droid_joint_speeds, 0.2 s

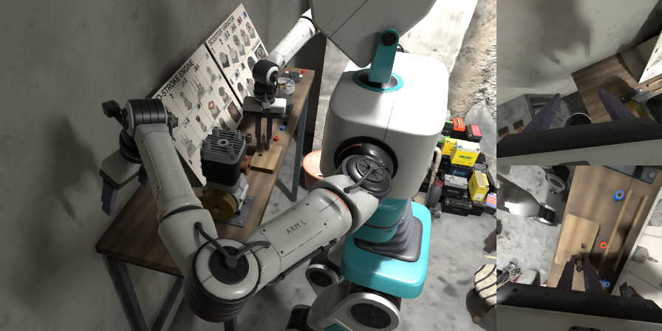R joints 110 45 -125 119 -87 65 -36, 388 -201 36, 0 0 -100, 97 26 0, 20. L joints 107 68 -88 110 -92 83 32, 508 318 230, 42 -7 -91, -18 -98 0, 93. Torso joints 346. Base. Camera 34 773 824, 29 -70 -65, -92 -39 0

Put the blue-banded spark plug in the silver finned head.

[0.03, 0.01, 0.02, 0.01, 0.03, 0.03, -0.01, 1.00, 0.00, 0.00, 0.00, 0.00, 0.00, 0.00, 0.00, 0.28, 0.000, 0.000, 0.000, 0.00]
